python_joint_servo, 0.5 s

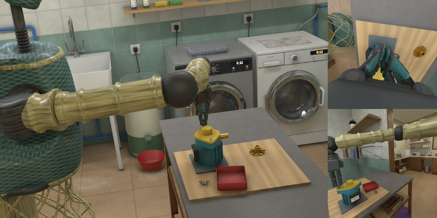R joints 97 8 80 94 97 81 -4, 661 215 181, 0 0 -100, 100 -1 0, 3. Torso joints 734. Camera 630 -1586 934, -7 93 -36, 100 4 -9
arm.servo_j([1.701, 0.135, 1.404, 1.644, 1.693, 1.410, -0.071])
arm.gripper.move(0.003)
torso.move(0.734)

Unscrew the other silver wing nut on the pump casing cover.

arm.servo_j([1.712, 0.136, 1.400, 1.644, 1.704, 1.407, 0.074])
arm.gripper.move(0.032)
